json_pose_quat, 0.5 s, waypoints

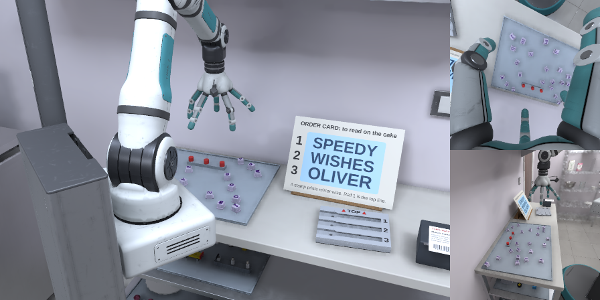R 442 365 303, 0 0 -100, -7 100 0, 152, tips 0 -84 147, 112 -36 129, 49 68 147, -49 68 147, -112 -36 129. Base. Camera -223 -789 860, 46 77 -45, 85 -52 -2
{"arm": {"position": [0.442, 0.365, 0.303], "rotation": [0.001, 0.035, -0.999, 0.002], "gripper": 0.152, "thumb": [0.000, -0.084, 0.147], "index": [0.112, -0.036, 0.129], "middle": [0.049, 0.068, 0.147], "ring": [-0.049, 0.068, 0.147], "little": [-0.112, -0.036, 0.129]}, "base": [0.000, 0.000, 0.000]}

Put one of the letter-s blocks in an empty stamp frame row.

{"arm": {"position": [0.423, 0.382, 0.274], "rotation": [0.000, 0.403, -0.915, 0.000], "gripper": 0.117, "thumb": [0.000, -0.070, 0.147], "index": [0.112, -0.037, 0.129], "middle": [0.038, 0.051, 0.147], "ring": [-0.038, 0.051, 0.147], "little": [-0.112, -0.037, 0.129]}}
